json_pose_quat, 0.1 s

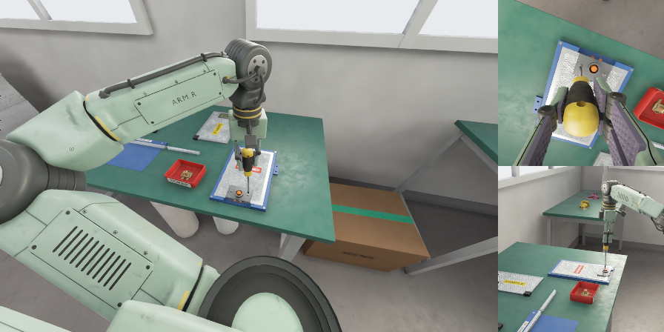R 563 100 191, 0 0 -100, -33 94 0, 31. Base. Head 13 47. Camera 234 18 530, 67 16 -73, 23 -97 0
{"arm": {"position": [0.563, 0.100, 0.191], "rotation": [0.000, -0.166, 0.986, -0.001], "gripper": 0.031}, "base": [0.000, 0.000, 0.000], "head": [0.231, 0.818]}

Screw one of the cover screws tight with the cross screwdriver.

{"arm": {"position": [0.561, 0.101, 0.192], "rotation": [0.000, -0.398, 0.917, 0.000], "gripper": 0.022}}
